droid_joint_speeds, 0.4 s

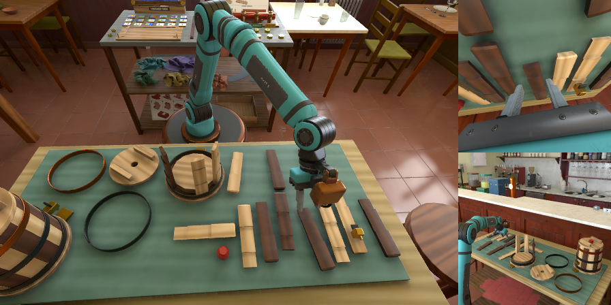R joints -50 17 90 -15 46 30, 641 634 70, 44 24 -87, -47 88 0, 46. Base. Camera 1002 485 661, -62 -18 -76, -32 95 3

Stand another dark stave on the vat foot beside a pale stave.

[0.00, 0.01, 0.04, -0.01, -0.05, 0.02, 0.58, 0.000, 0.000, 0.000]
